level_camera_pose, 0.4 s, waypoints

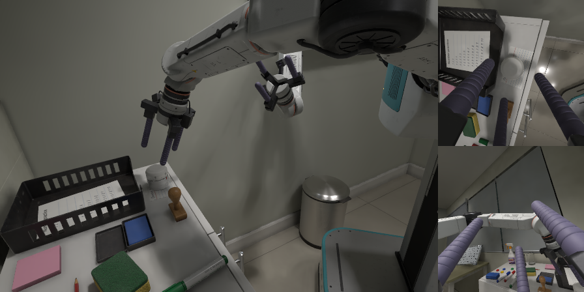R 123 98 710, -43 -65 -63, -45 -45 77, 100. L -182 290 626, -39 92 7, 61 20 76, 84. Camera 407, -3 42 91, 100 7 0
R531525428457435437455455577100 L455573406461592507561520576084

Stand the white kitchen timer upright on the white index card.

R531525427457436437455455577100 L459561406454588508559524577084
